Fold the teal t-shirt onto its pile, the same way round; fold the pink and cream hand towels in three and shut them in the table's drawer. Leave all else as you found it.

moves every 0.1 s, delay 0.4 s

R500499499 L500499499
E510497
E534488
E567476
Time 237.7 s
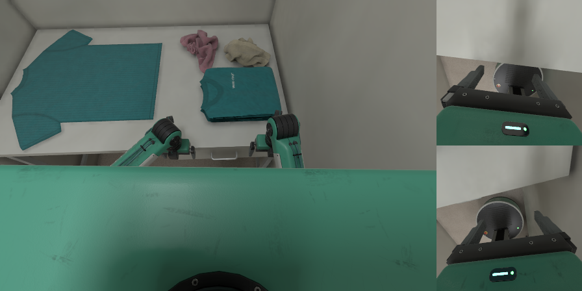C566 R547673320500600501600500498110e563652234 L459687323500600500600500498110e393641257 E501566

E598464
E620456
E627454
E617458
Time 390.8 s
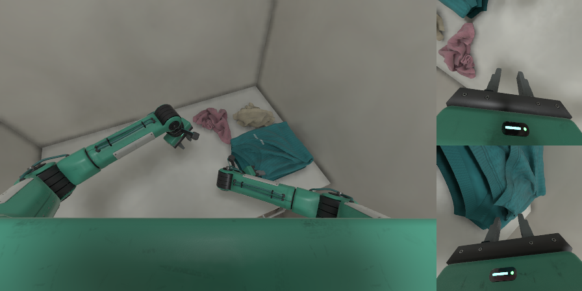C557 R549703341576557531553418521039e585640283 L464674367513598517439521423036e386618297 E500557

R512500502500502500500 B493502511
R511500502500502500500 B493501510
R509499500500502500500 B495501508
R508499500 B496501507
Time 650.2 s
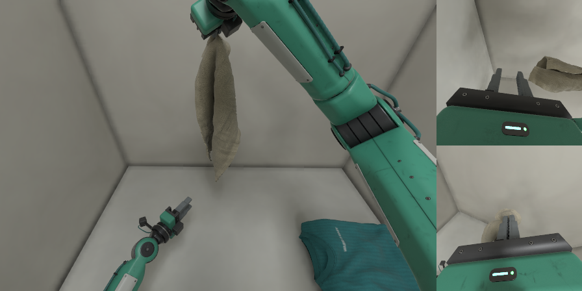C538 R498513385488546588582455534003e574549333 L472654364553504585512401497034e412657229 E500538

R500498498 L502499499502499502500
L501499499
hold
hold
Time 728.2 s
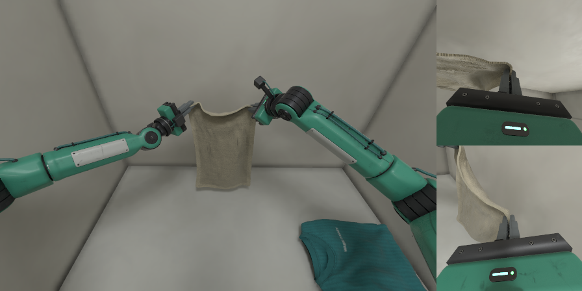C538 R530578410465546581553438558003e616589312 L476576417560479577471404497003e375576311 E500538

hold
hold
hold
hold
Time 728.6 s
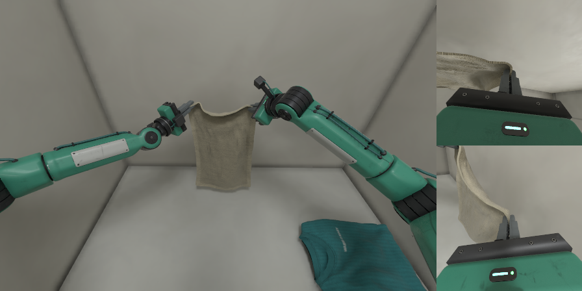C538 R530578410465547581553438558003e616589312 L476576417560479577471404497003e375576311 E500538

hold
hold
hold
hold
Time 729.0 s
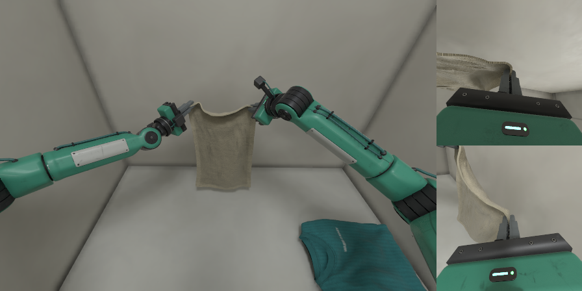C538 R530578410465546581553438558003e616589312 L476576417560479577471404497003e375576311 E500538

hold
hold
hold
R502498499500498497500 L504499499498501502500
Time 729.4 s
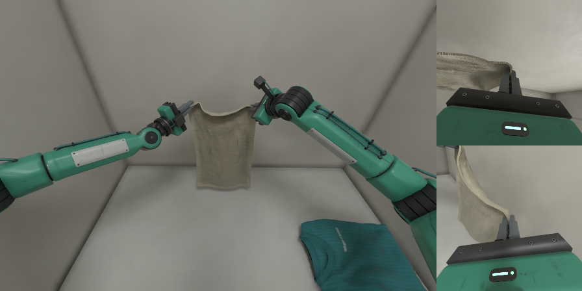C538 R530578410465546581553438558003e616589312 L476576417560479577471404497003e375576311 E500538

R504498500499496495500 L507499500496503505500
R505498500499495494500 L507498501495503506500
R505498500500495495500 L506499501495503505500
R505498500500495495500 L506499500495503505500
R505498500499495494500 L505499499495503505500
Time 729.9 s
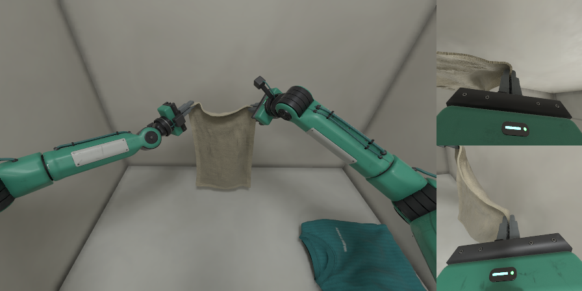C538 R530578410465547581551437559003e617588312 L477576417560481577472404498003e375575312 E500538

R505497500499495494500 L504498499494504506500
R505498500500496495500 L503499499493505508500
R505498501500496495500 L503499499493505508500
R505498501499495494500 L504499498492504508500
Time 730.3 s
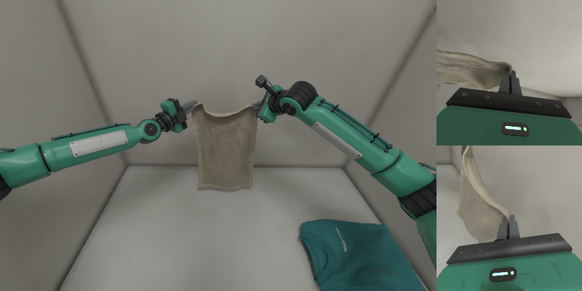C538 R532578411463550578543434562003e618585312 L479576418565490576479402505003e376569313 E500538

R505498500499495494500 L504499498492504508500
R505497500500496495500 L503498498493505508500
R505497500500496495500 L502500497493505508500
R504498500500495494500 L502499497493505508500
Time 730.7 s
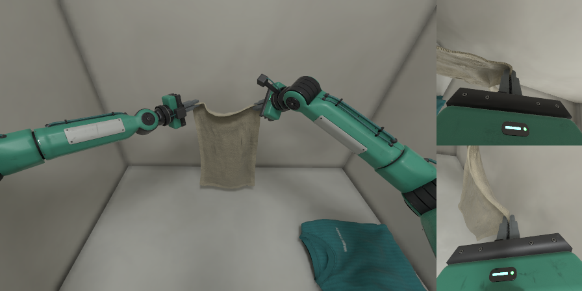C538 R535577412463555575532431566003e619582312 L481576419570505571491402516003e377560314 E500538

R504499500499495494500 L502499498493504508500
R505498501499495494500 L502499497493504508500
R505497500500495495500e499490503 L501498497492505508500
R505498500500496495500e499493502 L501498497492505508500
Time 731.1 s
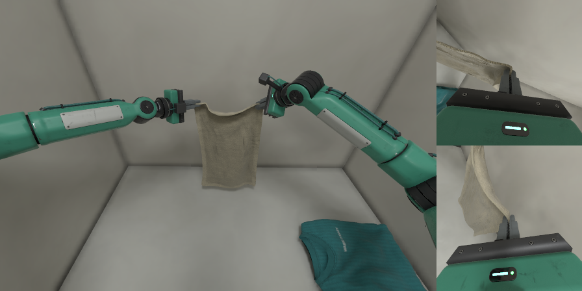C538 R537577413462558572521430568003e619579312 L482577419573521565504404527003e378550315 E500538

R505498500500496494500e497495503 L501498497493504508500
R504498500499496495500e496494504 L500498497494504507500
R503498499499497497500 L500498497496503504500
hold
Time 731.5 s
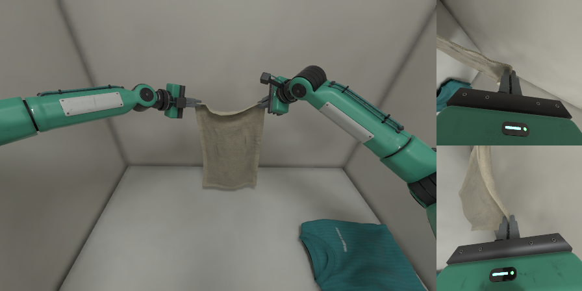C538 R539577414462562568510429570003e620576313 L483577418574537556517409537003e382544316 E500538

hold
L499499498
hold
hold
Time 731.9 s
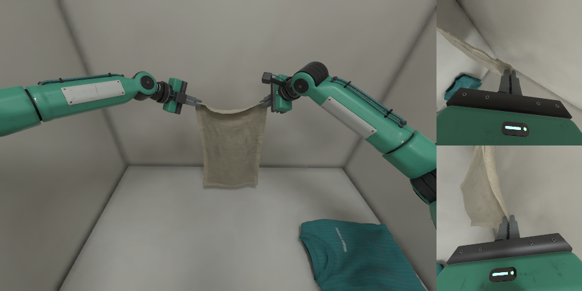C538 R541577414463566566502430571003e620574313 L483577418573548548528414543003e385541317 E500538

R500499499
R501499499 L500500499
hold
hold
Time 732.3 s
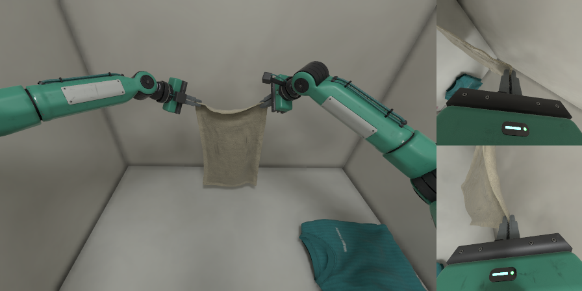C538 R541576414463566566501430571003e620574313 L483577417573548548528414543003e385541317 E500538

hold
hold
hold
hold
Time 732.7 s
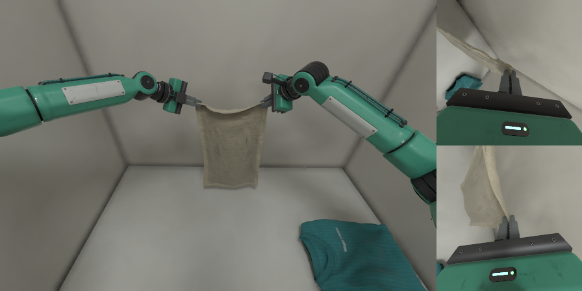C538 R541576414463566566501430571003e620574313 L483577418573548548528414543003e385541318 E500538

hold
hold
hold
hold
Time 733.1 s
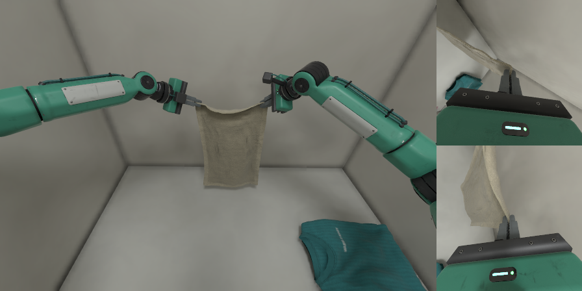C538 R541576414463566566501430571003e620574313 L483577418573548548528414543003e385541318 E500538

hold
hold
hold
hold
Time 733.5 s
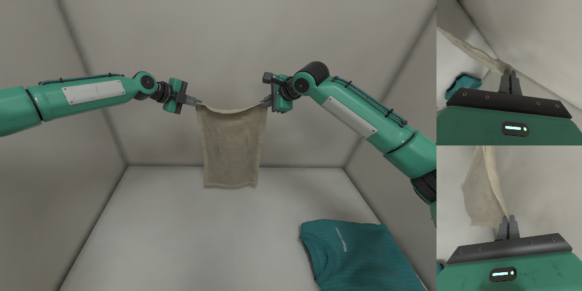C538 R541576414463566566501430571003e620574313 L483577418573548548528414543003e385541318 E500538

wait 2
Le500516503
Le498526503
Le499532504
Le501536505
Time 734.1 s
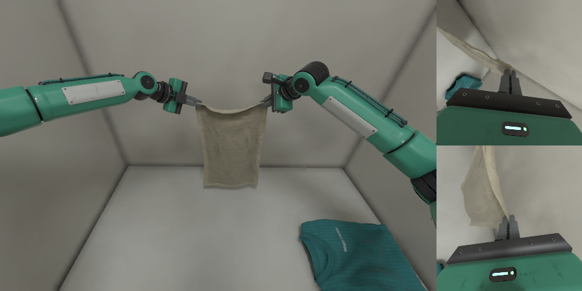C538 R541576414463566566501430571003e620574313 L483577418573548548528414543003e385541318 E500538

Le503536505
Re497502502 Le505535504
Le507537503
Le510536504
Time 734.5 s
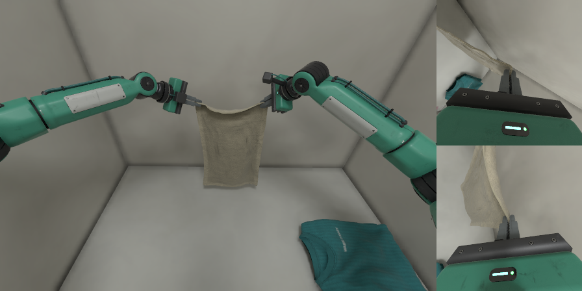C538 R541576414463566566501430571003e620574313 L483577418573548548528414543003e384549318 E500538

R500499498 L501499498e513537504
Le516537504
Le518536503
Le521535503
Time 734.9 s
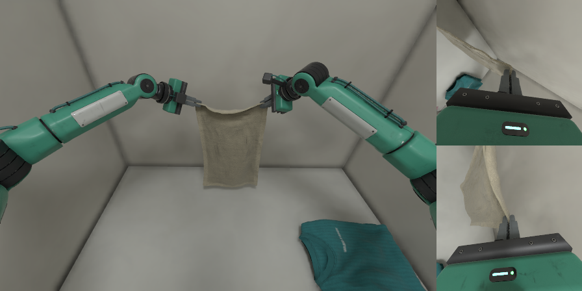C538 R541577414463566566501430571003e620574313 L482577418573548548528414543003e384565319 E500538

Le524534503
Le528533503
Le531531503
Le534530502
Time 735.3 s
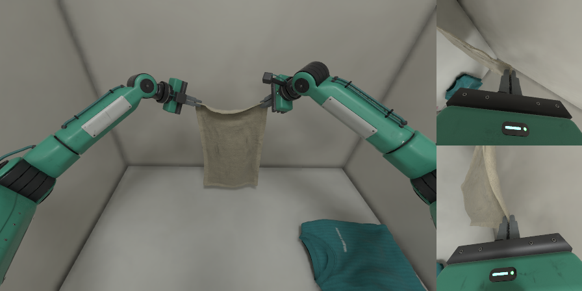C538 R541577414463566566501430571003e620574313 L483577418573548548528414543003e389579320 E500538

Le536527502
Le539524502
Le541520502
Le543517501
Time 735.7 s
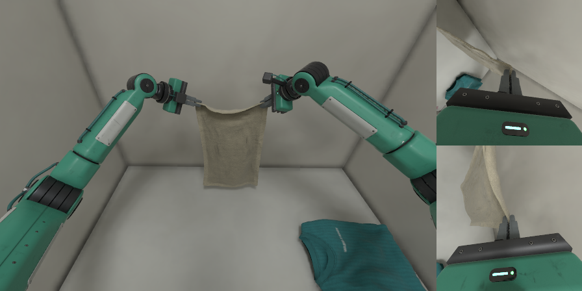C538 R541577414463566566501430571003e620574313 L483577418573548548528414543003e399594320 E500538

Le539512501
hold
hold
hold
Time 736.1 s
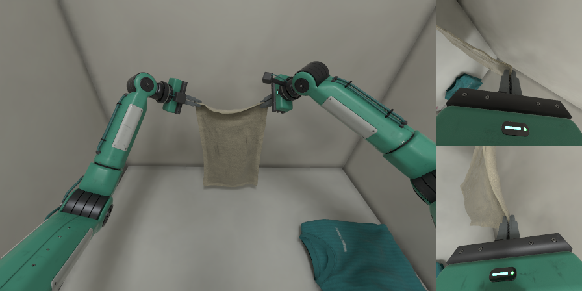C538 R541577414463566566501430571003e620574313 L482577418573548548528414543003e415605320 E500538

hold
hold
hold
hold
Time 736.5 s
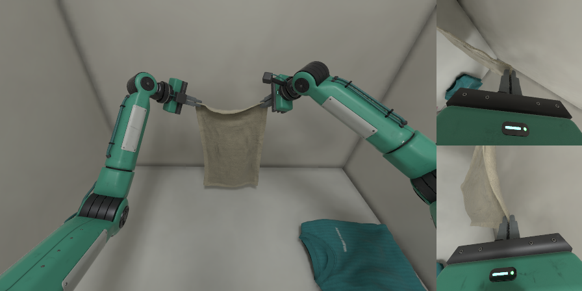C538 R541576414463566566502430571003e620574313 L483577418573548548528414543003e425609320 E500538

hold
hold
hold
hold
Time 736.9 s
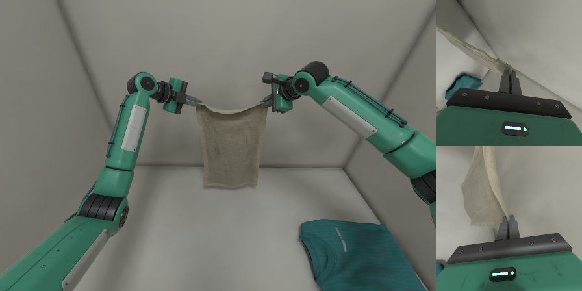C538 R541576414463566566502430571003e620574313 L483577418573548548528414543003e425609320 E500538

hold
hold
hold
R500501497 L497501496496497499500
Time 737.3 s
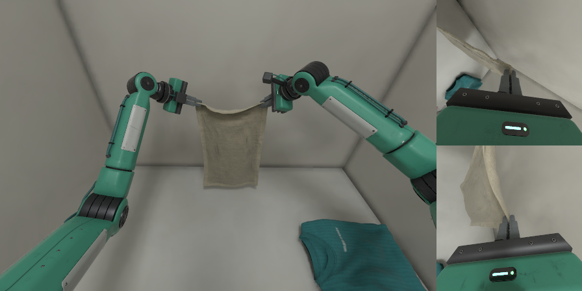C538 R541576414463566566502430571003e620574313 L483577418573548548528414543003e425609320 E500538

R501503496 L494503494493494497500
R502505495 L493505492492493496500
R502506493499500499500 L494506491491493496500
R502507491 L495507490491493496500
R502507490499500500500 L495508489491493496500
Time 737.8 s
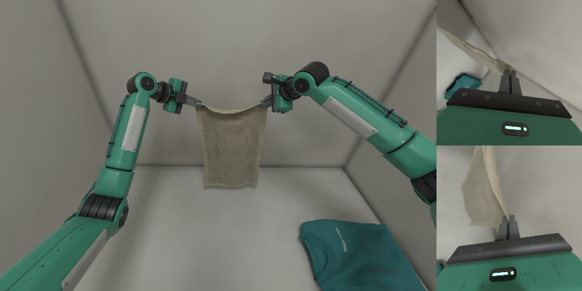C538 R541577414463566566501430571003e620574313 L482577417573549548527415546003e425609320 E500538

R502508490499500500500 L495508488491493497500
R501509489499500500500 L495509487491493497500
R501510488499500500500 L495509486491493496500
R501511488 L496511485492493496500
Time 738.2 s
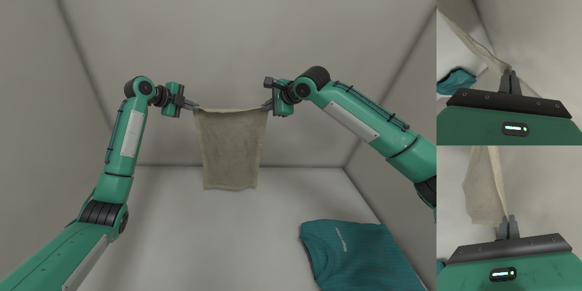C538 R542580412463566565501430572003e622575311 L480580414571551549516421559003e424613318 E500538

R501511487498500499500 L497512484494496498500
R501513484 L498513483496498500500
R501514481498500499500 L497514481
R501516479498501500500 L497516478498500500500
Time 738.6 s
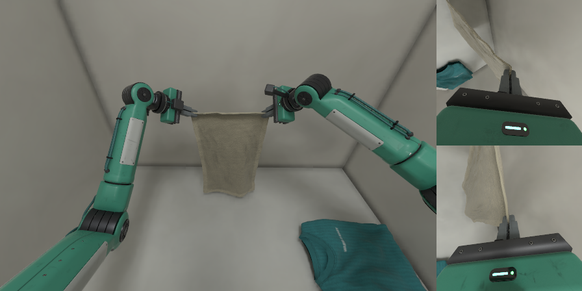C538 R542584408463567564501431573003e624578309 L479584409568554549505429570003e425618315 E500538

R501518477498501500500 L497518476498500500500
R501519475498500499500 L497519475498500501500
R501520473497500499500 L497520475498500501500
R501521472 L497521474498500500500
